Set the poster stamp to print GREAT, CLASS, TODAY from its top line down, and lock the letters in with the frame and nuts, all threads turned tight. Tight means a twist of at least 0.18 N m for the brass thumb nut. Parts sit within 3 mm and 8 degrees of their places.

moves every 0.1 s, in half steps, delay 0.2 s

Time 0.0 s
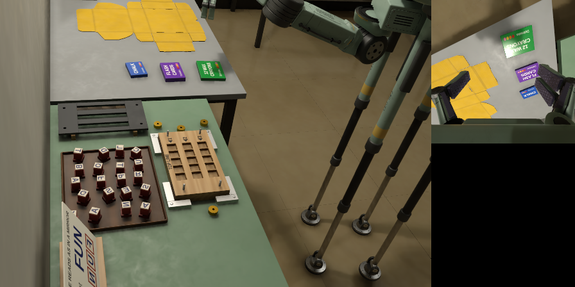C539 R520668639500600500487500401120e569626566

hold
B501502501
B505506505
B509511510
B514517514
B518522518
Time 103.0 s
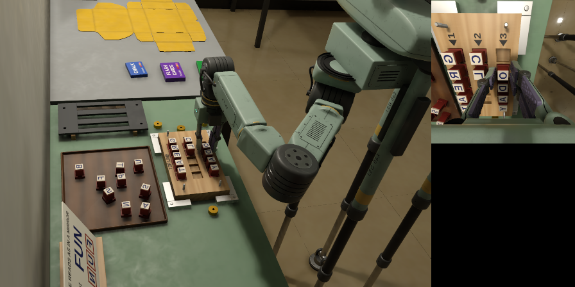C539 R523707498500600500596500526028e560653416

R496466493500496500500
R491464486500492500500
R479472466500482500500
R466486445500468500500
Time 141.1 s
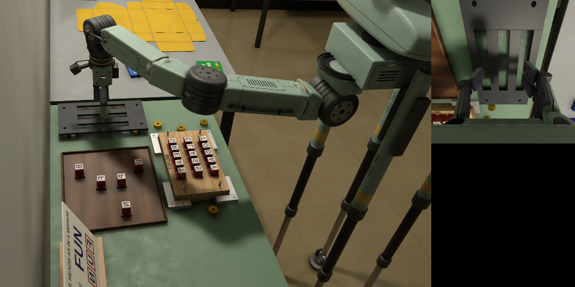C539 R443704528500600500474500596076e514645472

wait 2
R500506500
R498512501
R498520500
R500524500
R500526500
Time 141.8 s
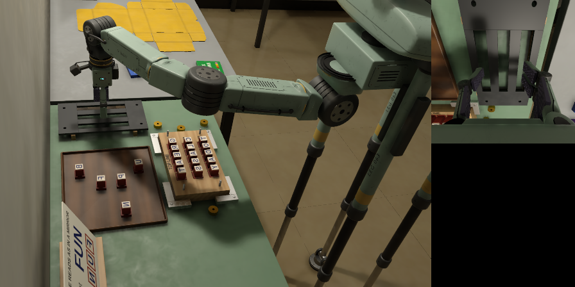C539 R443707528500600500474500596076e514646472

R500524500
R500518500
R500510500
R500504500
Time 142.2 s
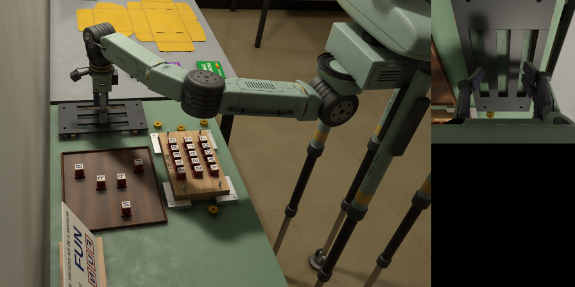C539 R443711528500600500474500596076e514649472

hold
R500500500500498500482
hold
hold
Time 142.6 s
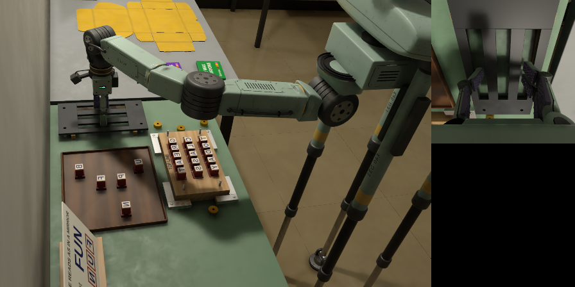C539 R443712528500600500473500596075e514649472

hold
hold
hold
hold
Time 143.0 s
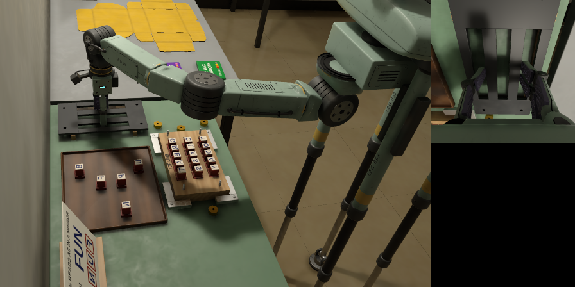C539 R443712528500600500473500596068e514649472

hold
hold
hold
R500486498
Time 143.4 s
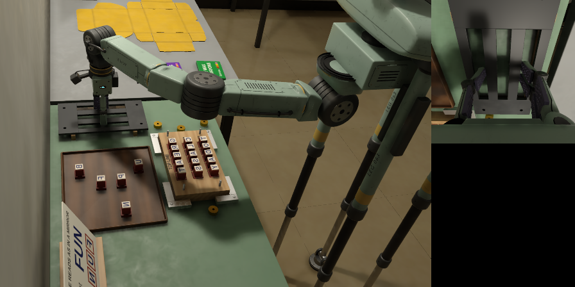C539 R443712528500600500473500596067e514649472

R503470497
R514450491500492500500e509482481
R528440484500482500500
R546446472500470500500
R562462464500460500500
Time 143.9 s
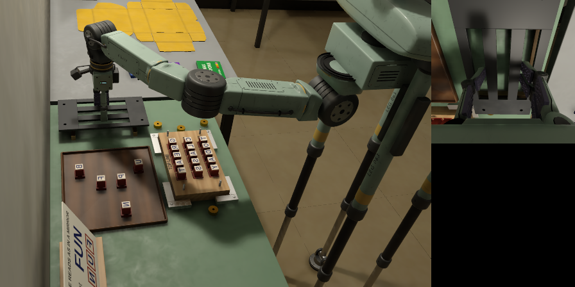C539 R446703526500600500467500594067e516645468

R574482456500454498500
R580494449500450498500
R582500452500448498500
R582500452500448498500
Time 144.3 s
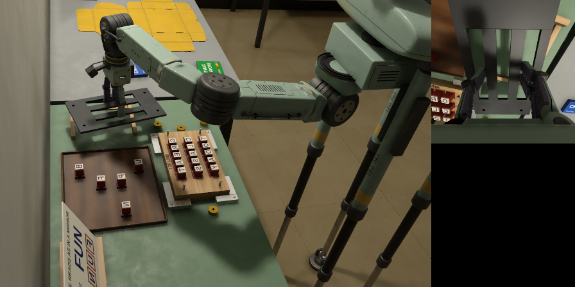C539 R461698517499600500437499578067e524640452

R582498450500448498500
R580500451501450496500
R582500452500448498500
R582500452500448498500
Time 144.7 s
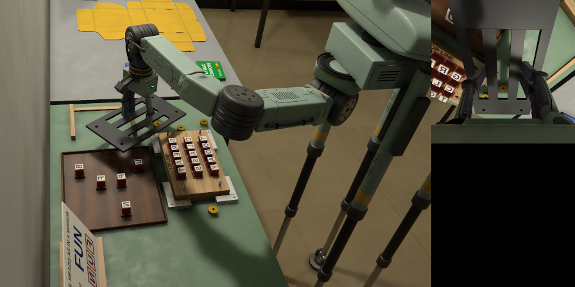C539 R479698507499600500412499548067e536636437

R584498450500448498500
R582500450500448498500
R580500451500448498500
R577500455500452498500e576490457
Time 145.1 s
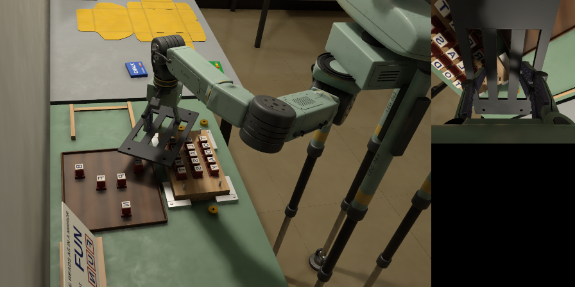C539 R497698496499600499401499511067e552631425

R565504462500460498500
R551512469500468498500
R534510479500478498500
R521506489500486500500
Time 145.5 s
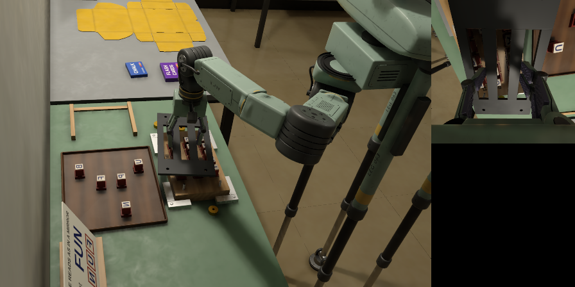C539 R510699489500600500402500482067e567629418

R510502494
hold
hold
hold
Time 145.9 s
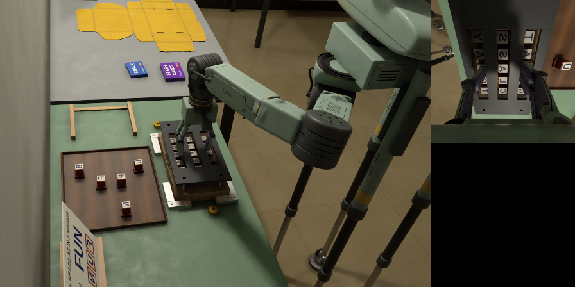C539 R514701486500600500404499474067e570629416

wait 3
R500500500500498500500
R502504500
R502508500500498500500
R500510500
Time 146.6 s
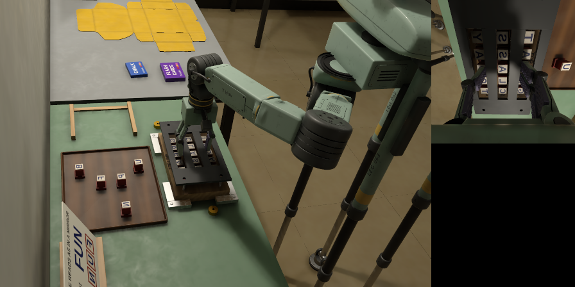C539 R514701486500600500404500473067e570629416

R500510500
R500508500
R500506500
hold
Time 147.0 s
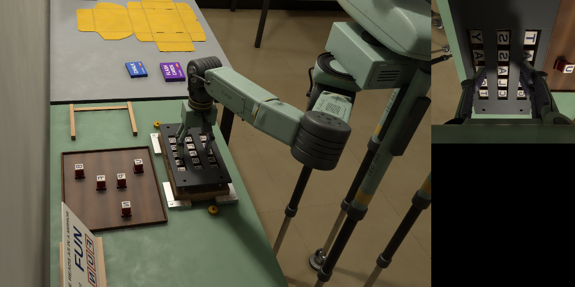C539 R514703486500600500404500472067e570630416

hold
hold
R500500498500500500510
R500500498500500500506
hold
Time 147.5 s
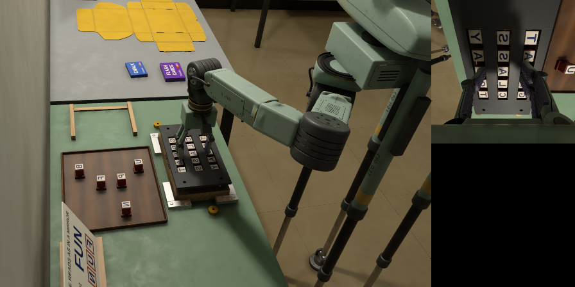C539 R514704486500600500404500472068e570630416

hold
hold
hold
R500488502500500500464
R499478506
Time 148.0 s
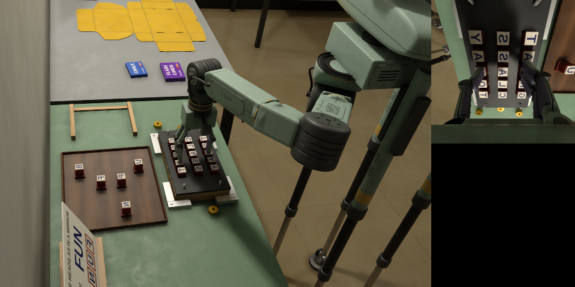C539 R514704486500600500404500472073e570630416

R490474516500504500500
R477478534500508500500
R464488557500512500500
R451496577500516500500
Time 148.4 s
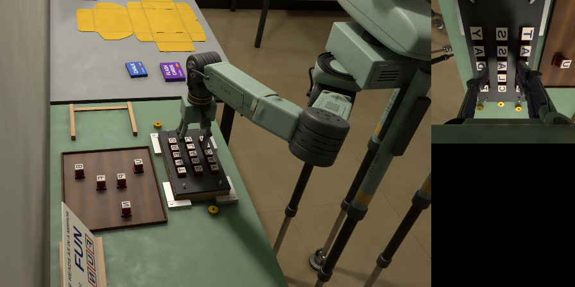C539 R512699490500600500403500475046e566628418

R442502589500518500500e399510562
R438508596500520500500
R437524598500520500500
R440538595502518500500
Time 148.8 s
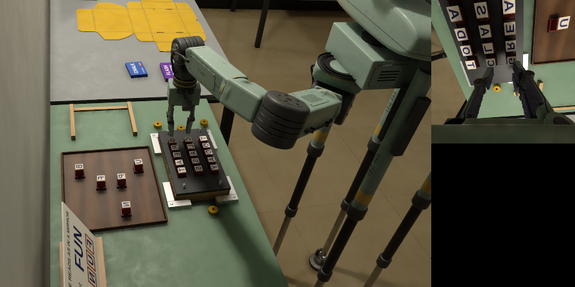C539 R498700511501600499400501490038e545629431

R448544580501516502500
R458542564501514502500
R471530542501510502500
R484518525
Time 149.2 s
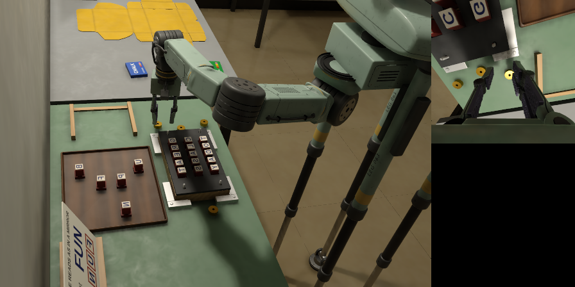C539 R487708527501600500400501501038e529634446

R493508511500502502500
hold
hold
hold
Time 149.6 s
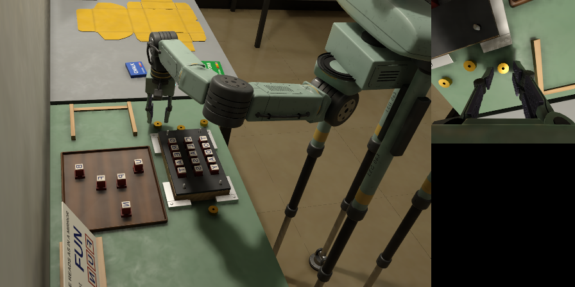C539 R486710529500600499400500503038e526636450

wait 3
R500508500
R500516500
R500524500
R500526500
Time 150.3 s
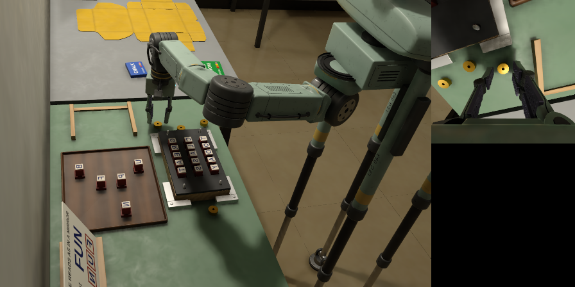C539 R486712529500600500400500503038e526636450

R500520500
R500512500
R500506500
hold
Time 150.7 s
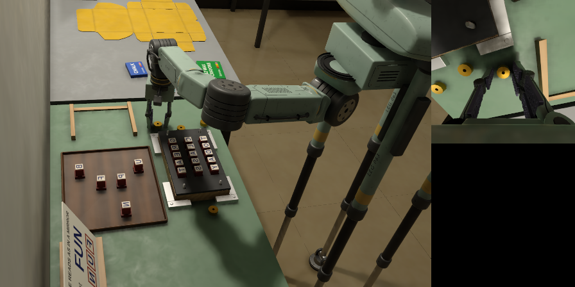C539 R486716529500600500400500503038e526638450

hold
R500500500500500500479
hold
hold
hold
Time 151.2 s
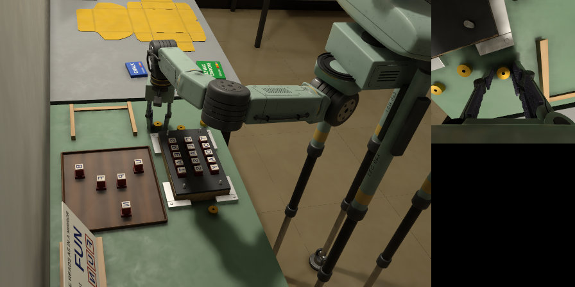C539 R486716529500600500400500503031e526639450

hold
hold
R500500500500500500491
hold
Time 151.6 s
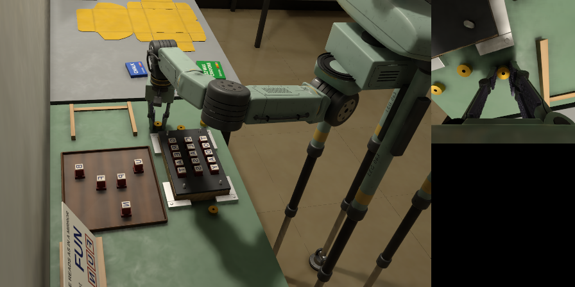C539 R486716529500600500400500503023e526639450

hold
hold
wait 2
R504486491
R511470480500502500500
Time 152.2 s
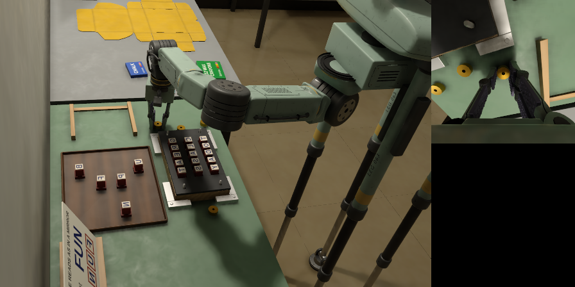C539 R486716529500600500400500503023e526639450

R521448464500504498500
R528436451500504498500e542474453
R531444448500504500500
R528460453500504500500
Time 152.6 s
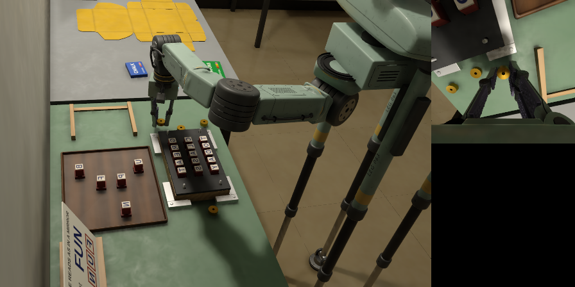C539 R490706522500600500400500505023e532634443

R520480468
R511492478
hold
hold
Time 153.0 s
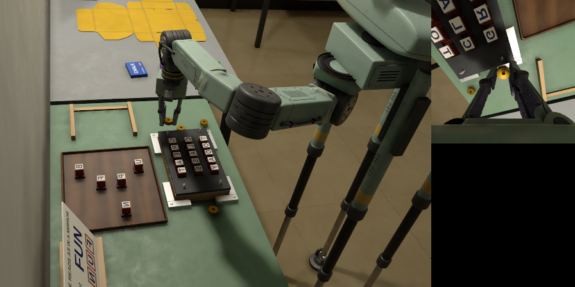C539 R495701514500600500400500507023e539631436

R500500500
hold
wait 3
R500502492
R499504485
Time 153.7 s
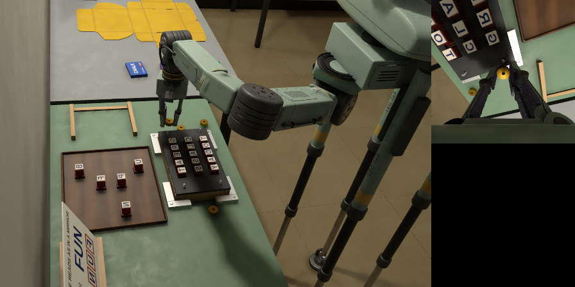C539 R495701514500600500400500507023e539631436

R500506482
R500508484
R498508489
R499506496
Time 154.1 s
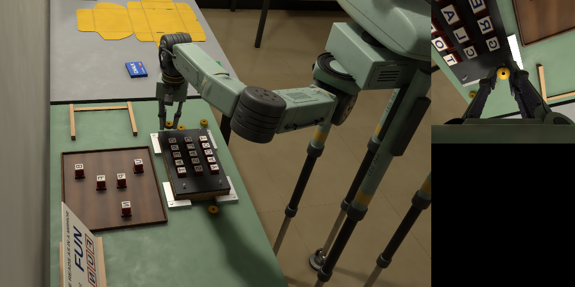C539 R495702510500600500400500507023e541632433

hold
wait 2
R499502498
R499504498500502500500
R500504500
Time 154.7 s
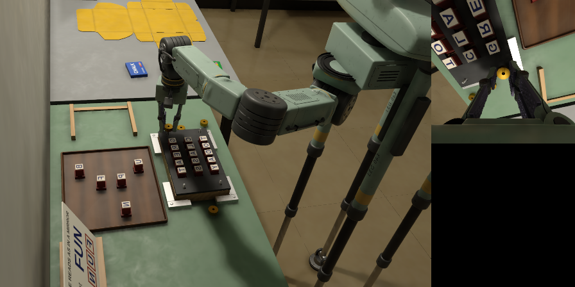C539 R495703510500600500400500507023e542632433

R500506500
R500506500
R500508498
R500512498
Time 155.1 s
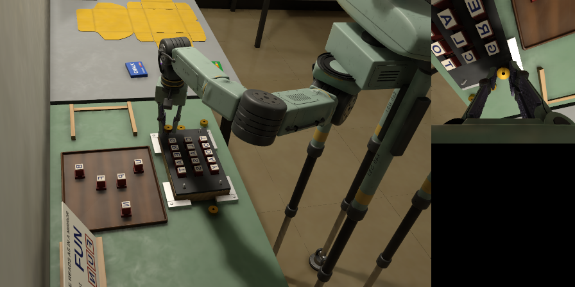C539 R495704510500600500400500508023e541633433

R500510498
R500506498
R500504498
hold
